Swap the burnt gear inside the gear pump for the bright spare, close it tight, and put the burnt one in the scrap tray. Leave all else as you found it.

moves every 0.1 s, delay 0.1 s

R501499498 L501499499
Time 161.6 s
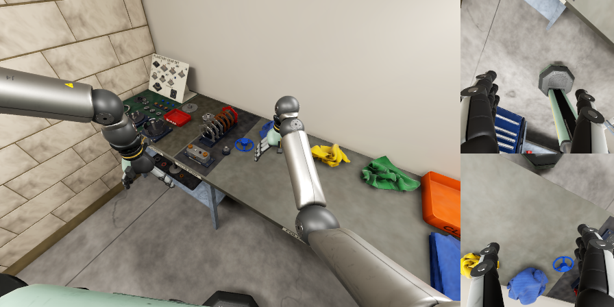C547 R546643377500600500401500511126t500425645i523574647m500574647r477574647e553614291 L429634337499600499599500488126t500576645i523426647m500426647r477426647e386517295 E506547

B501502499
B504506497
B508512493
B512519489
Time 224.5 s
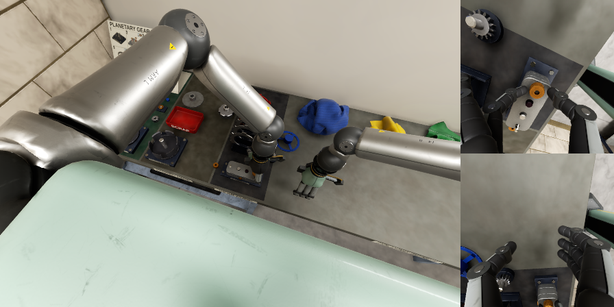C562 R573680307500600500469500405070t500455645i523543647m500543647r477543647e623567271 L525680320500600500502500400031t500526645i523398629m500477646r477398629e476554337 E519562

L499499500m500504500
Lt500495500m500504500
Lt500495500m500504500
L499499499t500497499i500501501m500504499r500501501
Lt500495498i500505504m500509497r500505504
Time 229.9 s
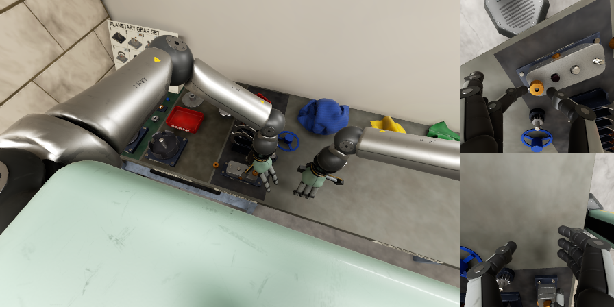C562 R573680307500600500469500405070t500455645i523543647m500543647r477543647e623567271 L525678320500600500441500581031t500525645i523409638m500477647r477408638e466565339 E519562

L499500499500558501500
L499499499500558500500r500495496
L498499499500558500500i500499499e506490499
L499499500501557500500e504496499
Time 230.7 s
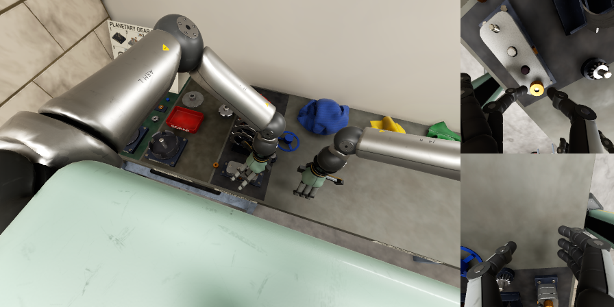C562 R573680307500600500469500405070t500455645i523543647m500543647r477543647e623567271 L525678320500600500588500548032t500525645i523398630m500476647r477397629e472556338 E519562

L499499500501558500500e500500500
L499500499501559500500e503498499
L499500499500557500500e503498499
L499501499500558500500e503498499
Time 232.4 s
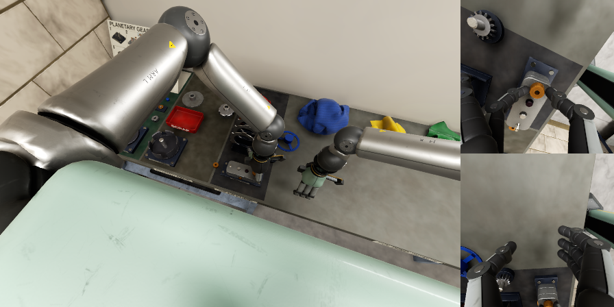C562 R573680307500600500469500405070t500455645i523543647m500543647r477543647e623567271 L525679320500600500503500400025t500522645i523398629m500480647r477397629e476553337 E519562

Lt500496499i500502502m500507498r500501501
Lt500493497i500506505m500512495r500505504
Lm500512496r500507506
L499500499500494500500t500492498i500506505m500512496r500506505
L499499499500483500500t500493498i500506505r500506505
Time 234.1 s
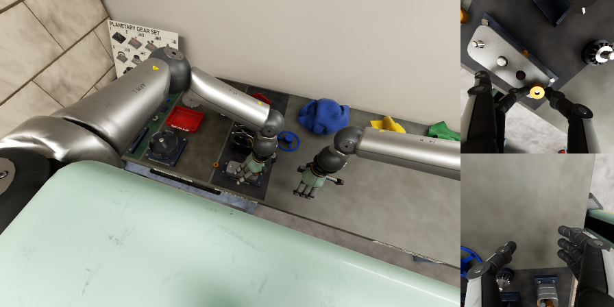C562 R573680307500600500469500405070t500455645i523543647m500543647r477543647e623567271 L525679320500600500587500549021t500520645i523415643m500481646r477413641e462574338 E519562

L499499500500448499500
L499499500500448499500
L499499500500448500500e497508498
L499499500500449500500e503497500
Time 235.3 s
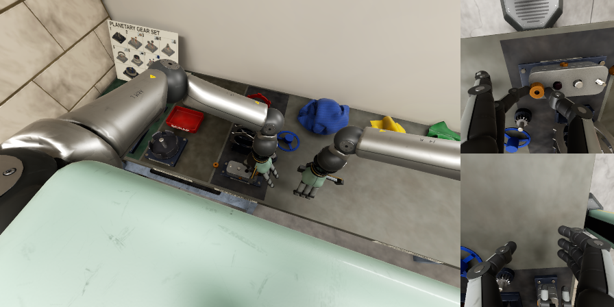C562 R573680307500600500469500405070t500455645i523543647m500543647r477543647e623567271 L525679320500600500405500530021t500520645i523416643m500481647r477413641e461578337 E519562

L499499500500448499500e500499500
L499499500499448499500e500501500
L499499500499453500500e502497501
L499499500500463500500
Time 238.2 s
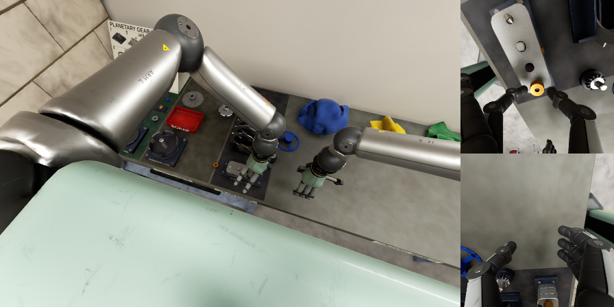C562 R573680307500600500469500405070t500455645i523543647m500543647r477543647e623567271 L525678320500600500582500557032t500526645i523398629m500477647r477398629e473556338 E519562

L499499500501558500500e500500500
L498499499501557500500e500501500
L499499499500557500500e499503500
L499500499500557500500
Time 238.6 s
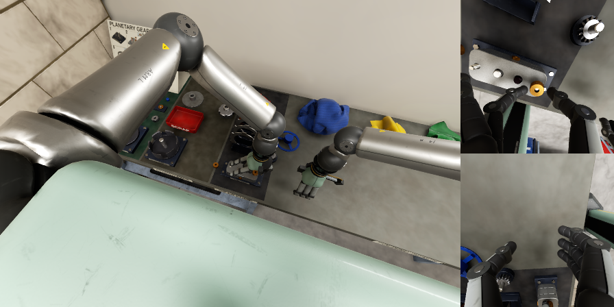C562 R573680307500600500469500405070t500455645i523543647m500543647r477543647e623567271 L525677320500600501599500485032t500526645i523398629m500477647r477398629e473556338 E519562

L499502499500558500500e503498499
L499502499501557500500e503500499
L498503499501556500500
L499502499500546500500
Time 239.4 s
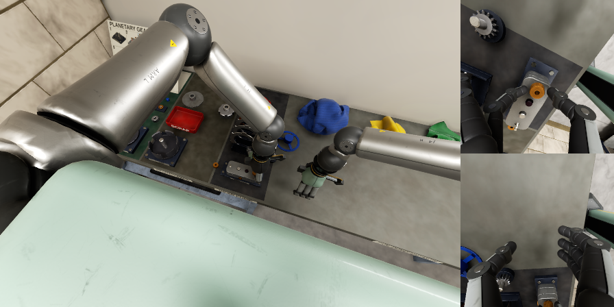C562 R573680307500600500469500405070t500455645i523543647m500543647r477543647e623567271 L525679320500600500503500400032t500526645i523398629m500477647r477398629e477552337 E519562

hold
Lt500496500m500504500
Lt500494500m500506500
hold
Lm500502500
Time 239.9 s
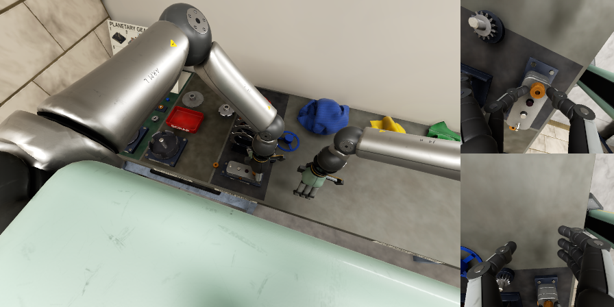C562 R573680307500600500469500405070t500455645i523543647m500543647r477543647e623567271 L525679320500600500503500400026t500523645i523398629m500479647r477398629e477552337 E519562

Lt500495498i500501501m500507497r500501501
Lt500491497i500506505m500514495r500505504
Lt500488495m500518492r500506505
Li500506505m500517493r500506505
L499499499500494500500t500488495i500506505m500518493r500506505
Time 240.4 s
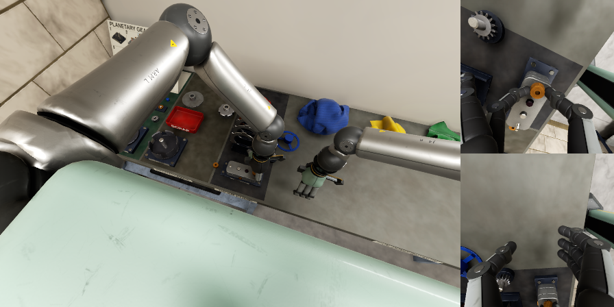C562 R573680307500600500469500405070t500455645i523543647m500543647r477543647e623567271 L525680320500600500503500400021t500520645i523403634m500482646r477403633e477552337 E519562

L499499499500482500500t500488496i500507505r500507505
L499499499500468500500i500507505r500507505e484520505
L499499499500456500500t500490497i500507504m500515495r500507504
L498499499500449499500t500492497i500507504m500514495r500507504
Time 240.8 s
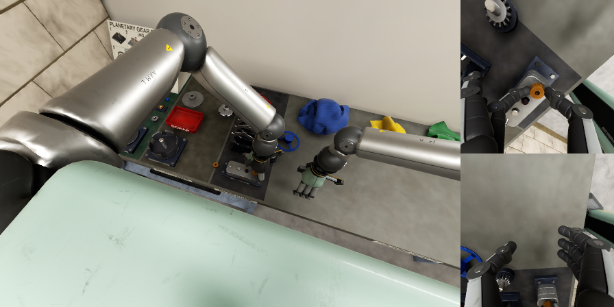C562 R573680307500600500469500405070t500455645i523543647m500543647r477543647e623567271 L525679320500600500545500411021t500520645i523411639m500482646r477410639e472558338 E519562

L499499499500447499500t500490497i500506504m500515495r500507504
L499499499500447500500t500489496i500506503m500517493r500507504
L499498499500446500500t500488496m500518493r500507504
L499498500500447500500i500502501r500506503
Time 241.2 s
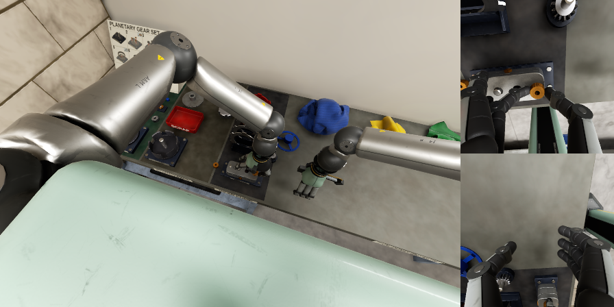C562 R573680307500600500469500405070t500455645i523543647m500543647r477543647e623567270 L525679320500600500595500470021t500520645i523418644m500482646r477419644e467566339 E519562

L499499500500447499500i500503501
L499499499500447499500e493513499
L499498499500447500500e496508499
L500498500500447500500
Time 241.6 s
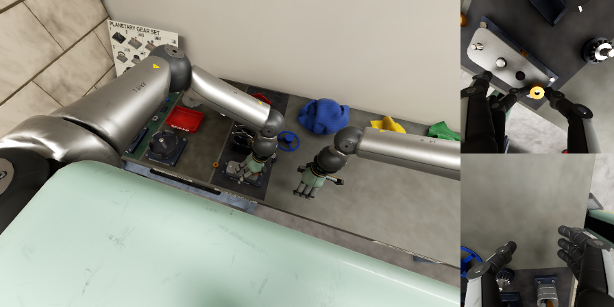C562 R573680307500600500469500405070t500455645i523543647m500543647r477543647e623567271 L525679320500600500593500538021t500520645i523421645m500482646r477422645e464571338 E519562

L500499500500447499500
L499499500500446499500
L499498500500446499500e495513497
L499499500500448500500e498507498
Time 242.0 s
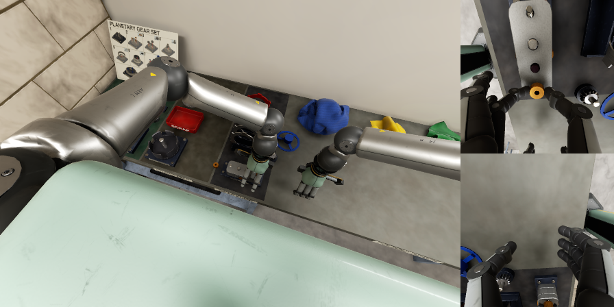C562 R573680307500600500469500405070t500455645i523543647m500543647r477543647e623567271 L525679320500600500538500593021t500520645i523422645m500482646r477422645e461577337 E519562

L499499500500446500500e500501500
L500499500500447499500e501497501
L500499500500446499500e501499500
L499499500500445500500e501499500
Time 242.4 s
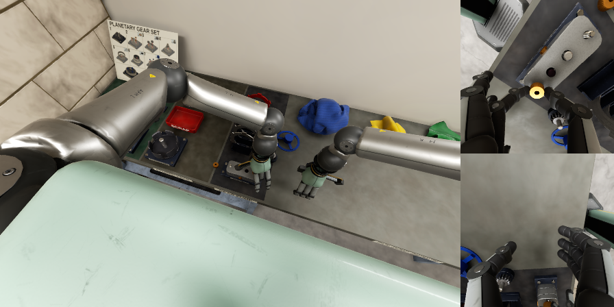C562 R573680307500600500469500405070t500455645i523543647m500543647r477543647e623567271 L525679320500600500461500592020t500519645i523422645m500482646r477422645e460578337 E519562

L499499500500446500500e501499500
L499499500500451499500e501497501
L499499500500461499500
L499498500500474500500
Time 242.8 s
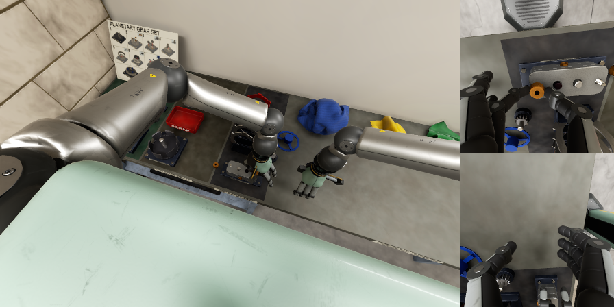C562 R573680307500600500469500405070t500455645i523543647m500543647r477543647e623567271 L525679320500600500406500535020t500520645i523422645m500482646r477422645e460578337 E519562

L499496500
L499494500500498500500
L499492499e501490503
L499490499e503485504
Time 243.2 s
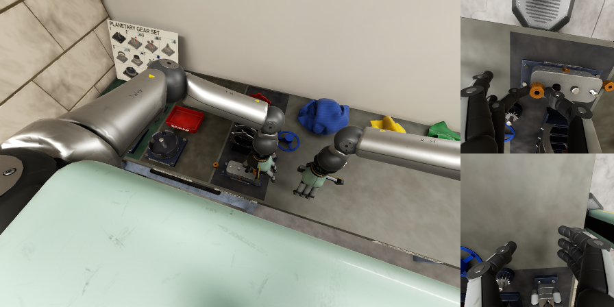C562 R573680307500600500469500405070t500455645i523543647m500543647r477543647e623567271 L525677320500600500403500526020t500520645i523422645m500482646r477422645e460578337 E519562

L499489499e503485504
L499492498e502491502
L499495498e501496501
L499498499e501499500
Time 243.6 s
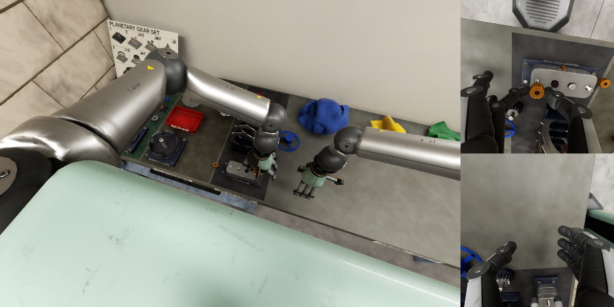C562 R573680307500600500469500405070t500455645i523543647m500543647r477543647e623567271 L525674320500600500403500526020t500520645i523422645m500482646r477422645e461572339 E519562

hold
hold
R491498501 L492499501500503500500
R481497504 L484498504500508500500
R468496508 L472497508500516499500
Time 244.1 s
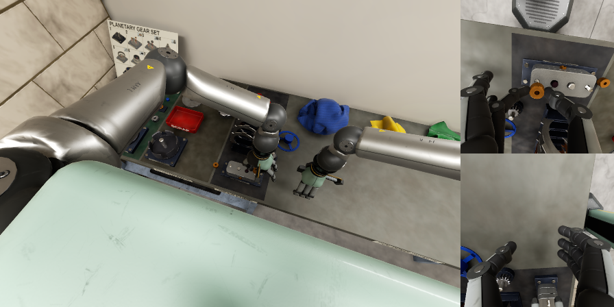C562 R572680307500600500468500405070t500455645i523543647m500543647r477543647e622567271 L524674321499600500404499528020t500520645i523422645m500482646r477422645e460572339 E519562

R456494512 L461497512500524500500
R449493514 L455498514500531500500e461484506
R448493513 L453497515500537500500
R448493513 L453497514500541500500
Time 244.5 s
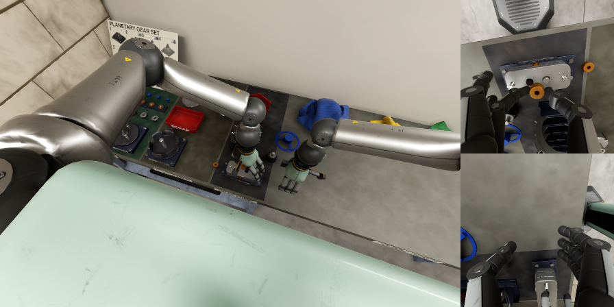C562 R556678312500600500469500405070t500455645i523543647m500543647r477543647e612569282 L509673325500600500418500558020t500520645i523422645m500482646r477422645e446568341 E519562

R448493513e456501529 L453499514500543500500
R449493514e455500526 L454504514501543500500
R448492514 L454510514501543500500
R450493513 L458518513500540500500e471497493
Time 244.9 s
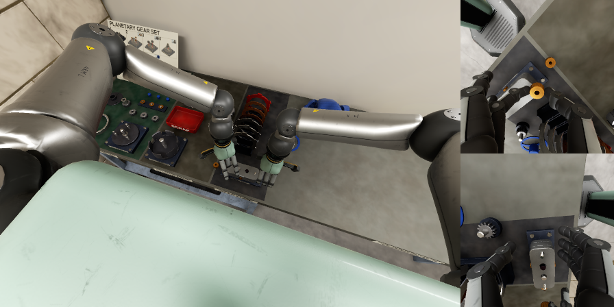C562 R531675319500600499469499405070t500455645i523543647m500543647r477543647e589570296 L487674332501600500475500597020t500520645i523422645m500482646r477422645e424560340 E519562

R455494512 L462525512500537501500e474506492
R467495508 L469528510501530500500e479515491
R478497505 L475529507501523500500e483519491
R490498502 L486523503501513500500e490521492
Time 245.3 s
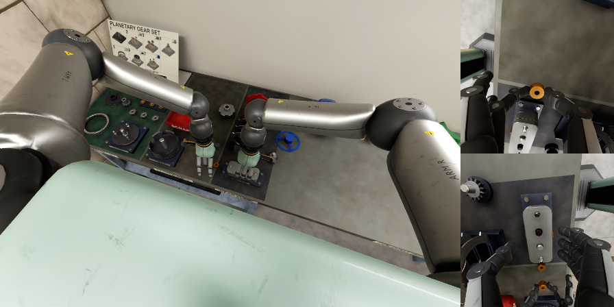C562 R515673324500600499469499405070t500455645i523543647m500543647r477543647e578571299 L473684337501600499520500598020t500520645i523422645m500482646r477422645e417563337 E519562

L496517500
L501511499
R502499498500499500500 L502507499
L501503499
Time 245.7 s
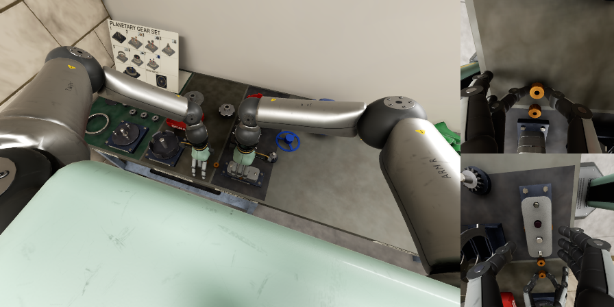C562 R512672325500600500469500405070t500455645i523543647m500543647r477543647e575571300 L469693338501600500531500595020t500520645i523422645m500482646r477422645e414570335 E519562

hold
hold
hold
hold
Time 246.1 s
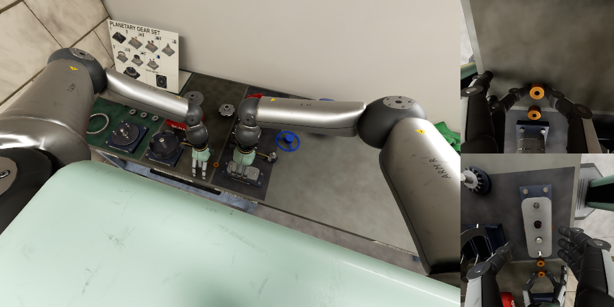C562 R512672324500600499469500405070t500455645i523543647m500543647r477543647e574571300 L470693338501600500531500595020t500520645i523422645m500482646r477422645e414570335 E519562

R502500499
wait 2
R501499498
hold
R501500498 Lt500492497i500501500m500514495
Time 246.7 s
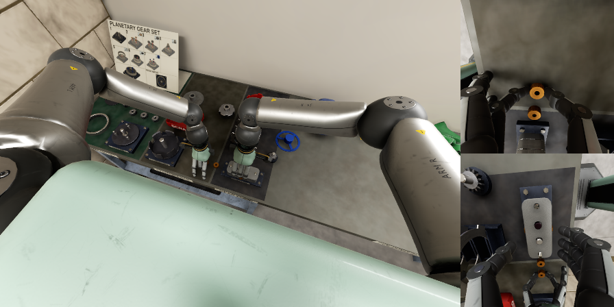C562 R513673324500600499469499405070t500455645i523543647m500543647r477543647e575571300 L469693338501600500531500595020t500520645i523422645m500482646r477422645e414570335 E519562

R501504497 L500499499500501500500t500497499i500501500m500505499
R502510496501500500500 Lt500501500i500499500m500499500
R502516496 Li500499500
R502519496 Lt500501500m500499500
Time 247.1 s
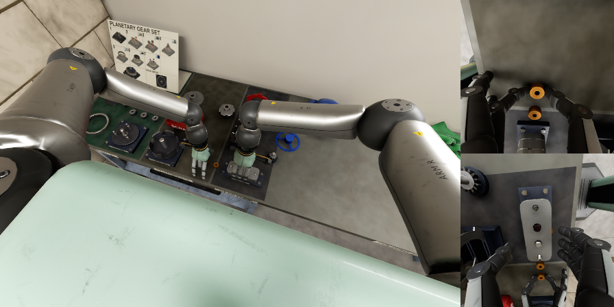C562 R513676324500600500469500405070t500455645i523543647m500543647r477543647e575572300 L469693338501600500532500595023t500521645i523421645m500480647r477422645e414570335 E519562

R501515498 L501496498
R501511498 L501491498t500503500m500497500
R500507499 L501485499t500507500i500492496m500494500r500492496
R500505498 L500481499t500506500i500486492r500486492
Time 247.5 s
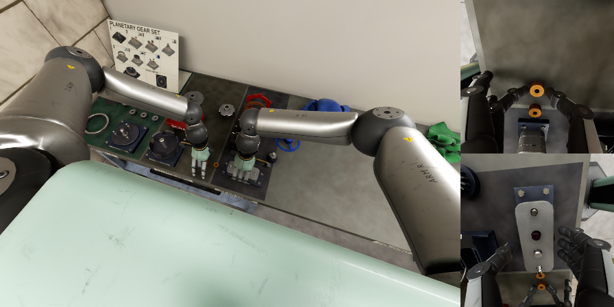C562 R513682323500600500469500405070t500455645i523543647m500543647r477543647e574576299 L469691338501600500532500595027t500523645i523421645m500479647r477422645e414569335 E519562

L500480499t500504500i500484491r500486492
R501500499 L501482499i500487491r500487491
L501490498i500489492r500488491
L501496499i500495496r500490493
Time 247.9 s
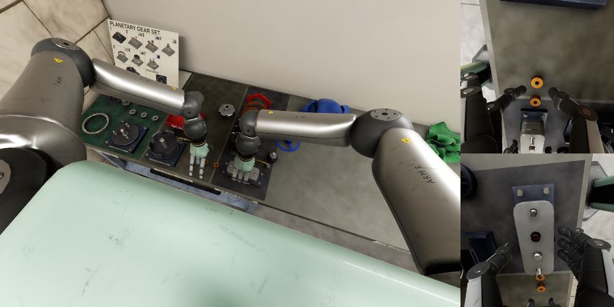C562 R513683323500600500469500405070t500455645i523543647m500543647r477543647e574577299 L469683338501600500532500595036t500528645i523404635m500474647r477406636e411565334 E519562

Li500493494
Li500496496r500497497
Lr500499499
Li500499499
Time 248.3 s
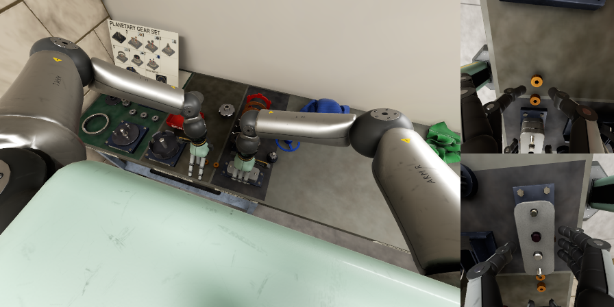C562 R513683323500600500469500405070t500455645i523543647m500543647r477543647e574577299 L469683338501600500532500595036t500528645i523399630m500474647r477398630e411565334 E519562

L501499498
L502499498
L502499498
hold
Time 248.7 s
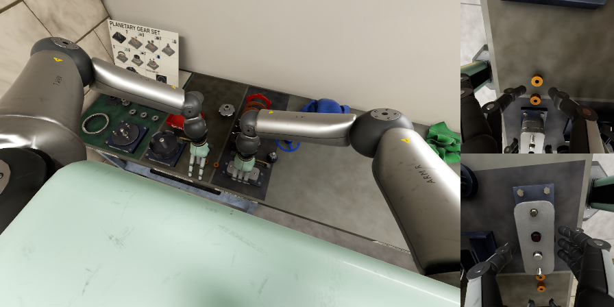C562 R513683323500600500469500405070t500455645i523543647m500543647r477543647e574577299 L470683338501600500532500595036t500528645i523397629m500474647r477398629e411565335 E519562

hold
Rt500503500i500497500m500497500r500497500
Rt500505500i500495500m500495500r500495500
Ri500495500m500495500r500495500
Rt500505500i500495500m500495500r500495500
Rt500505500i500495500m500495500r500495500
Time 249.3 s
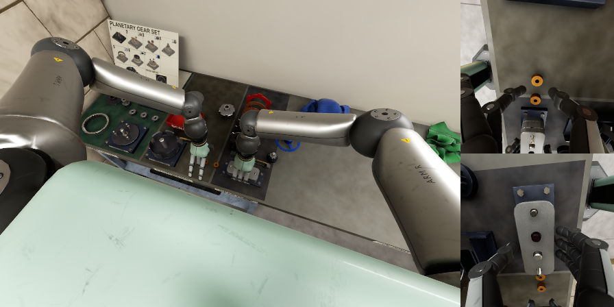C562 R513683323500600500469500405061t500459645i523538647m500538647r477538647e574577299 L470683338501600500532500595036t500528645i523398629m500474647r477398629e411565335 E519562

Rt500505500i500495500m500495500r500495500
Rt500505500i500495500m500495500r500495500
Rt500501500i500499500m500499500r500499500
Rt500507499i500498500m500498500r500498500
Rt500513497i500494499m500494499r500494499
Rt500518496i500492498m500492498r500492498
Ri500491498m500491498r500491498
R500497498t500517497i500490499m500490499r500490499
R500491498
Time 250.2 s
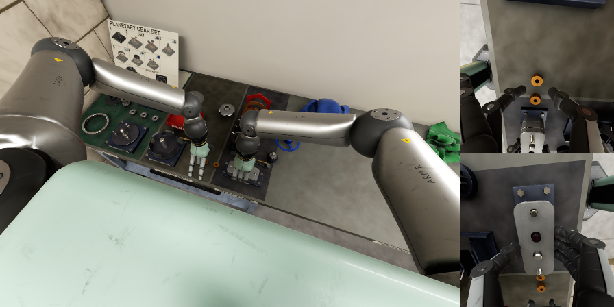C562 R513683323500600500469500405053t500464645i523534646m500534646r477534646e574577299 L470683338501600500532500595036t500528645i523398629m500474647r477398629e411565334 E519562

R501486499 L504497499
R501484499 L511494500
R503482498 L523490500
R509483497 L535485499
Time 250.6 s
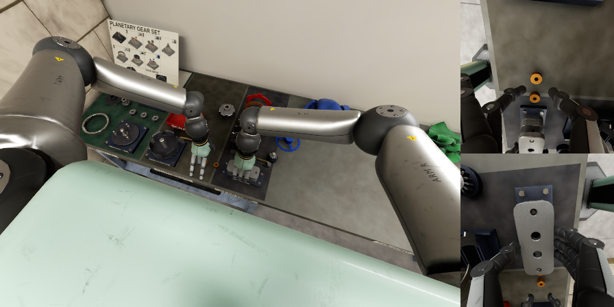C562 R513678323500600500469500405053t500463645i523534647m500534647r477534647e576574299 L473682338501600500532500595036t500528645i523398629m500474647r477398629e415564336 E519562

R519486495 L545482497500499501500
R533490491 L551481493e545494513
R544495489 L552483487
R550497488 L550486481
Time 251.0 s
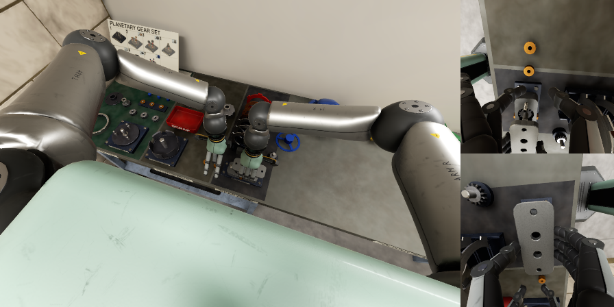C562 R524673321500600500469500405053t500463645i523534647m500534647r477534647e589571296 L492675337500600500531500595036t500528645i523398629m500474647r477398629e433563341 E519562

R551497487 L547489476
R551498487 L542492473
R551501487e540492476 L535495473
R552503488e538492474 L525497478
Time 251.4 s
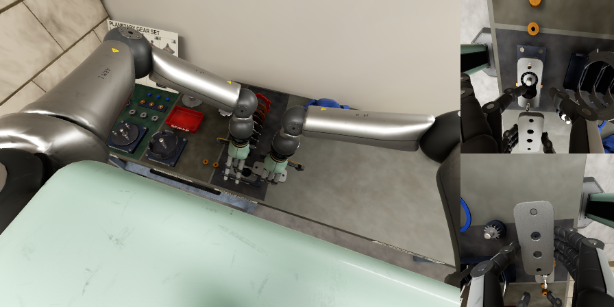C562 R542673317500600500469500405053t500463645i523534647m500534647r477534647e602569289 L509671329500600500531500595036t500528645i523398629m500474647r477398629e446564342 E519562

R550506488e534495473 L514498486
R546509489
R537510491 L500500498
R527508494
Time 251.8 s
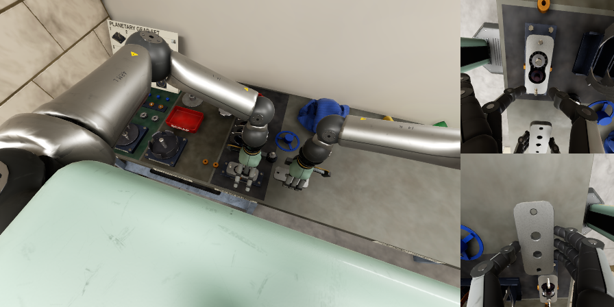C562 R566676312500600500469500405053t500463645i523534647m500534647r477534647e619566275 L516670323500600500531500595036t500528645i523398629m500474647r477398629e454565341 E519562

R515505496
R506501498
hold
hold
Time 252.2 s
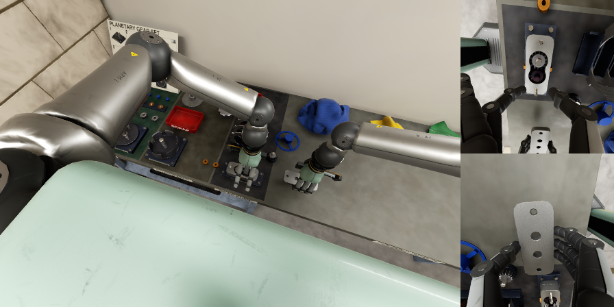C562 R572679310500600500469500405053t500463645i523534647m500534647r477534647e622567272 L516670323500600500531500595036t500528645i523398629m500474647r477398629e454565341 E519562

hold
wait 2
R497498499 L498499500
hold
hold
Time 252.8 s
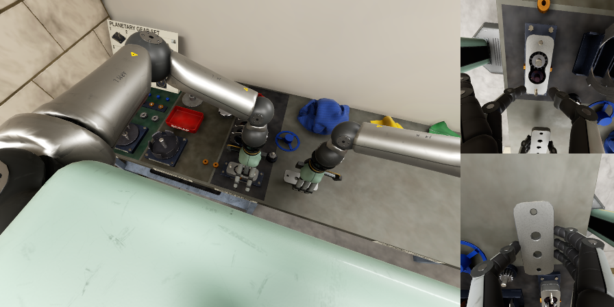C562 R571679310500600500469500405053t500463645i523534647m500534647r477534647e621567273 L516670323500600500531500595036t500528645i523398629m500474647r477398629e453565341 E519562

hold
L498505499t500497500m500503500
L498511499t500498499m500503499
L497518500t500493498i500503502m500511497r500503503
